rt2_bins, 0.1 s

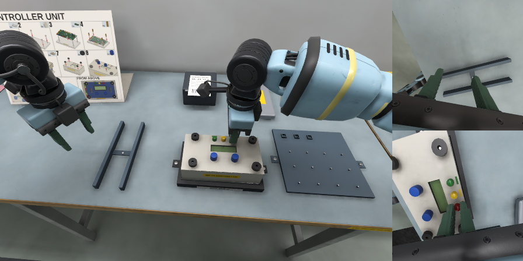R 518 -70 895, 1 0 -100, 100 -2 1, 11. L 471 319 917, -1 0 -100, 88 -48 -1, 55. Base. Head 4 50. Camera 196 5 1292, 64 5 -77, 7 -100 0

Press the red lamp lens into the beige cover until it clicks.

0 128 128 126 128 128 128 254 128 128 128 128 128 128 127 128 128 128 128 128
